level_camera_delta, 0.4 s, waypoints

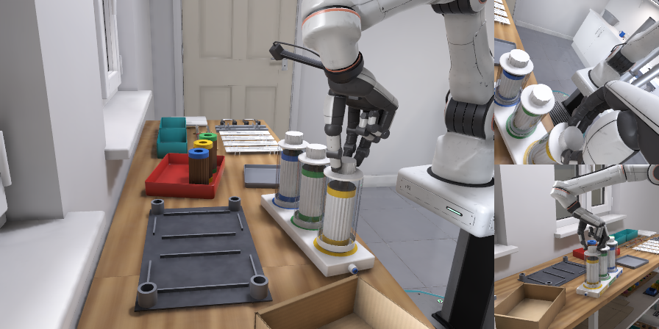R 203 253 771, 0 100 0, 68 0 73, 41, tips 21 35 177, 33 96 179, 9 97 179, -15 61 79, -31 59 72. Base. Camera 484, 1 33 94, 100 -3 0

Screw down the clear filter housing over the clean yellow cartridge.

R500500501500450500517t500493500i500510500m500510499r500497511l501497510 B500500500
